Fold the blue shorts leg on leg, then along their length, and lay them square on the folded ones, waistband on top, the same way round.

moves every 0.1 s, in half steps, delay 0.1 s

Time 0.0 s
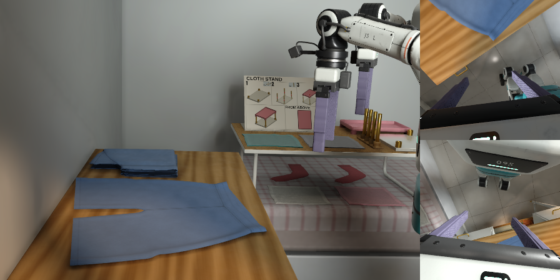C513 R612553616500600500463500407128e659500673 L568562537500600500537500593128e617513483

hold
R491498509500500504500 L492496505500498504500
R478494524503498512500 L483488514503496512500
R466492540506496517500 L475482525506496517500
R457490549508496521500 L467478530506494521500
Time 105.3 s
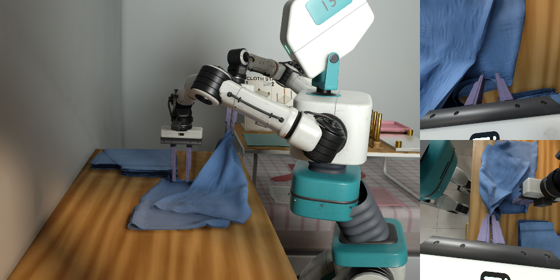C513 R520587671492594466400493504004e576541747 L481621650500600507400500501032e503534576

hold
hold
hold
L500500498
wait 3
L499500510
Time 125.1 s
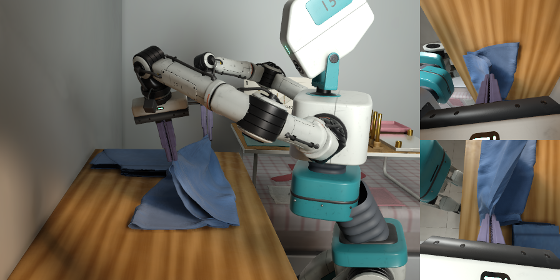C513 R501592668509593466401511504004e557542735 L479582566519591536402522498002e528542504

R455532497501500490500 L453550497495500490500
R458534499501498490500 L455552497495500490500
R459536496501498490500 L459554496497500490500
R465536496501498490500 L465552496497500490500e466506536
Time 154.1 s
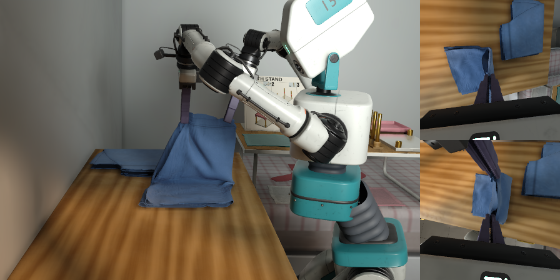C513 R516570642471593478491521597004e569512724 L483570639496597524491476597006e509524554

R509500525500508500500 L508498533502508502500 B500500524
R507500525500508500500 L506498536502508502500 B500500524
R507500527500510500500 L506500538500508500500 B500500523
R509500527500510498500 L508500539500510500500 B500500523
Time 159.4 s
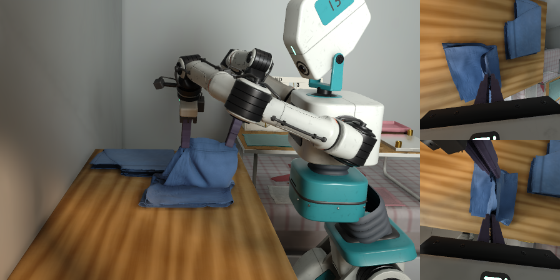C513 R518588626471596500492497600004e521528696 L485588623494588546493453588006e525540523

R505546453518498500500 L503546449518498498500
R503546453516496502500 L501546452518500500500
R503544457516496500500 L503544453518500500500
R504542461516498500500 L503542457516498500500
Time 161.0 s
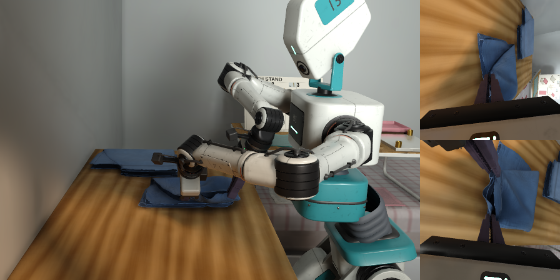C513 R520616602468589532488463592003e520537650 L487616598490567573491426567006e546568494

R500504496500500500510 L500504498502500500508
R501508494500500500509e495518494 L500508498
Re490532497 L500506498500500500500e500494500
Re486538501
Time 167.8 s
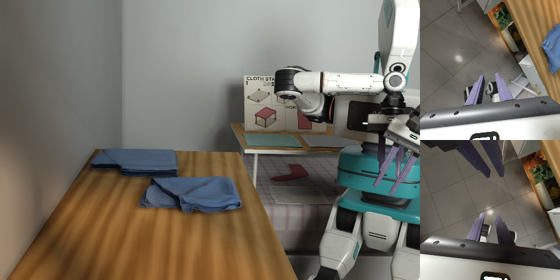C513 R633597603496596471411510545032e563538643 L619597573468593516417464542032e714546566

B459500500
B468500500
B479500500
B490500500
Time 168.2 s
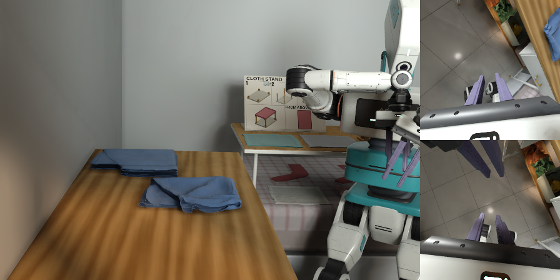C513 R643597619496596471411510545032e573538659 L629597589468593516417464542032e725546582

B498500497
B500500490
B500500481
B500500472
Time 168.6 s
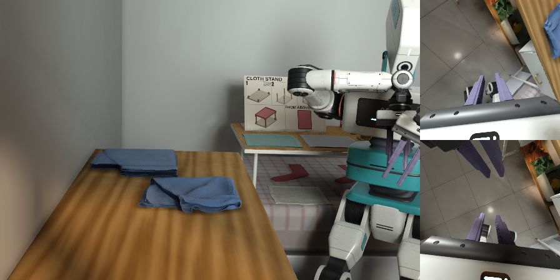C513 R643597621496596471412510546032e574538662 L629597591468593516417464543032e725546583

L498500500 B500500462
R498500500 B500500454
L498500502 B499500446
B499500440
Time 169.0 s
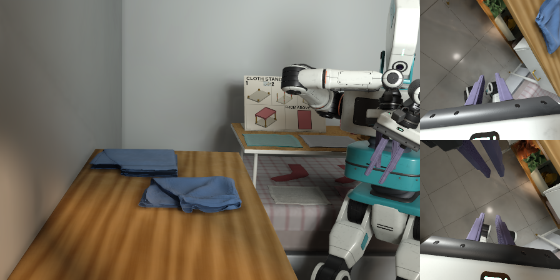C513 R634597624493596472417510556032e570538673 L617597596470593520422464552032e711546578

B500500434
B500500429
B500500425
R500500502 B500500422
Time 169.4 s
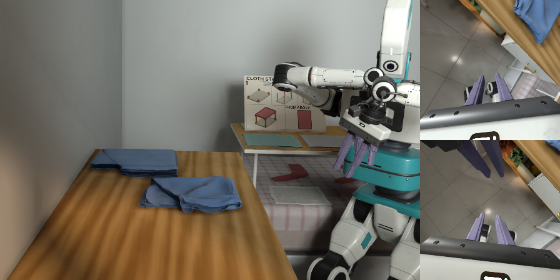C513 R620597633487596474430510571032e567538693 L597597609475593526434464566032e685546572

B500500421
B500500421
B500500422
B500500424
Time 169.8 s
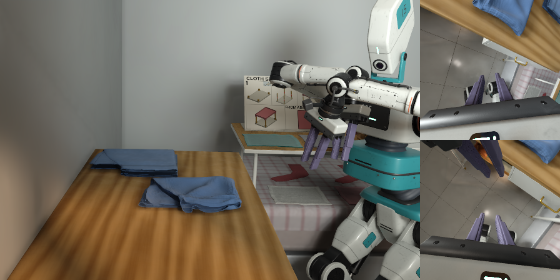C513 R605597647481596477449510586032e568538719 L577597630482593531452464580032e654546572

B500500427
B500500431
B500500436
B500500442
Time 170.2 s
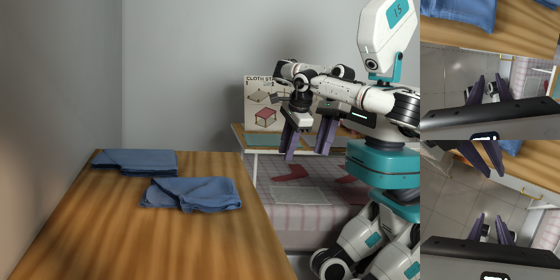C513 R594597663477596482470510595032e574538741 L563597653489593534472464589032e625546579

B500500450
B500500458
R500500498 B500500466
B500500475
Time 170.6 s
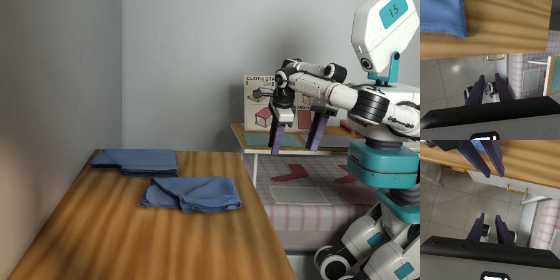C513 R589597676474596486485510598032e582538756 L556597670495593535486464592032e606546588

L500500498 B500500485
B501500494
B507500500
L500500498 B519500501
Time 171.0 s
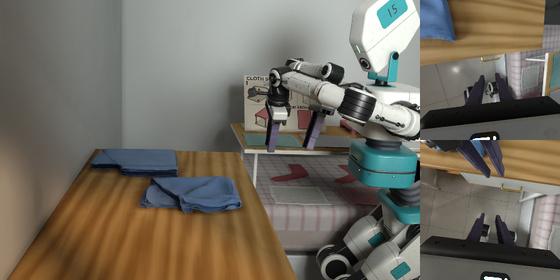C513 R587597680473596488491510599032e584538760 L555597676496593536491464593032e599546591

B532500500
B544500500
B553500500
B559500500
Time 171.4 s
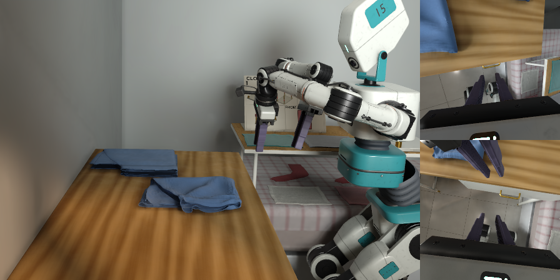C513 R575597680473596488490510599032e572538760 L542597676496593536491464593032e588546591

B561500500
B560500500
B557500500
B551500500
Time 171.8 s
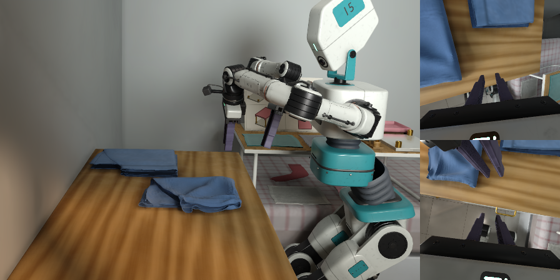C513 R548597680473596488490510599032e545538760 L515597676496593536491464593032e561546591

B542500500
B531500500
B519500500
hold
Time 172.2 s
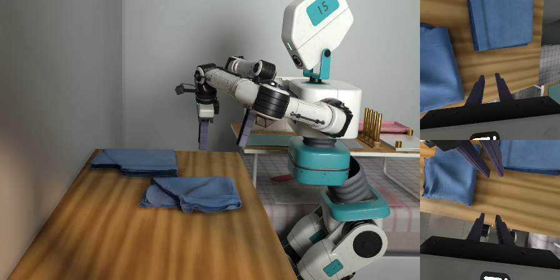C513 R529598680474596488490510599032e526538760 L496597676497593536491464593032e542546592

hold
hold
hold
hold
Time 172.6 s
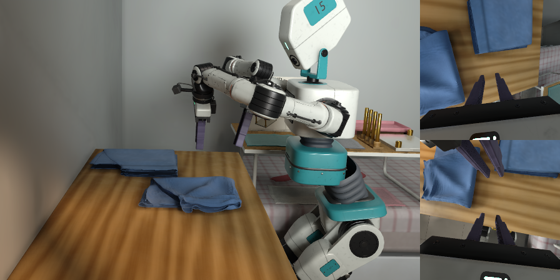C513 R528597680473596488490510599032e524538760 L495597676497593536491464593032e540546592

hold
R497500492498500504500 L489500489496500502503
R494500483497500506504 L478500478493498507505
R491502477495502509500 L469500471489496509500
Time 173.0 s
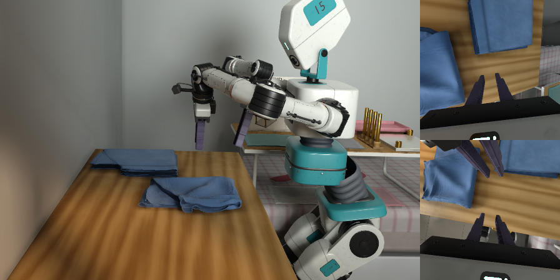C513 R527597680472595487490511599032e524538760 L494597675496594535491465593032e540546592

R489504475495502511508 L464500466487496509508
R489506471495502513500 L462502462485498510500
R486508467493502513504 L460504460483498512504
R486508463494502515500 L460504462481496514500
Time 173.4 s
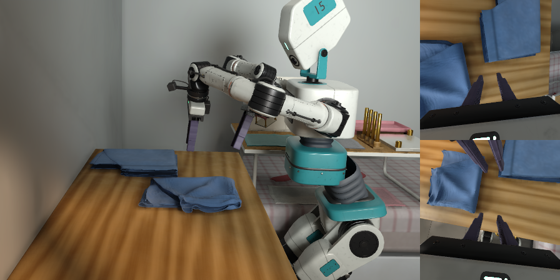C513 R525598673464592484491514599044e525537754 L485597667487596524491475596044e540544593

R484510463494502515504 L460504462481496514504
R484510462496502515500 L460506462477496514500
R482514464497502512503 L462512464476498517503e495486513
R482516466497502512500 L467518469474500517500e495486513
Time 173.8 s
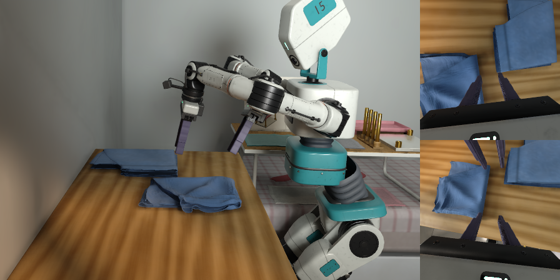C513 R522600666455587481491516598048e526537749 L477599659478597511491487599048e539543594

R480520468499502510503 L469524471474500517503e492492515
R479520470499502510500 L471528477476500517500
R479522474499500508500 L476530480479500514500
R484518480501500508500 L480528482481500512500
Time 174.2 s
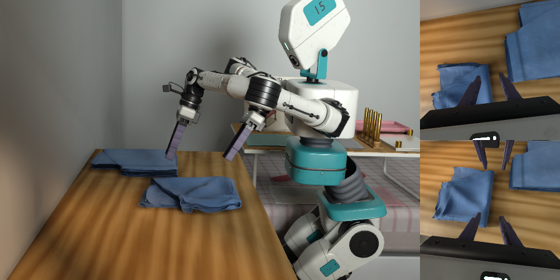C513 R517605658448583482491516598054e527538741 L470604653466594492491505599054e537541598

R486514483501500506500 L484524486485500510500
R493508489 L493512493
R498502496498500502503 L498504498498500502503
R500500500 L500500500
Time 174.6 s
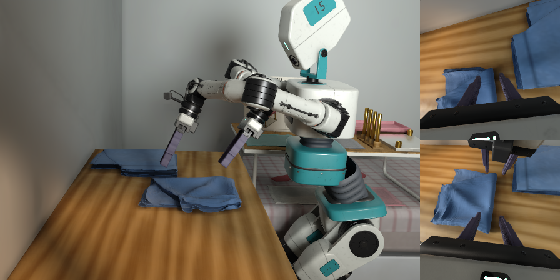C513 R514608655444581482491515598054e528540737 L467608650460590482491515598054e535542600

R500500502500500500500
hold
R500500500
hold
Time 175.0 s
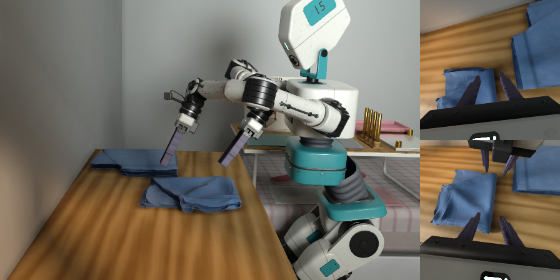C513 R514608655444581482491516598057e528540737 L467608650459590482491515598057e535542599

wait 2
Re492522501
Re486540501
R498504500e488538501 L500504500
R500518496e493532495 L502518496
